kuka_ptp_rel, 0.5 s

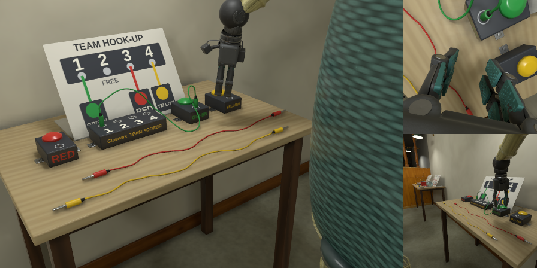R joints 131 29 37 117 -75 -46 21, 682 -124 121, 15 3 -99, 74 -67 9, 46. Torso joints 588. Camera -206 616 513, 73 -53 -43, -60 -80 -1

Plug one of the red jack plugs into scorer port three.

PTP_REL {A1 2.16, A2 -4.94, A3 -1.97, A4 0.79, A5 3.17, A6 -13.24, A7 -8.73}
SET_torso({t1 1.5})
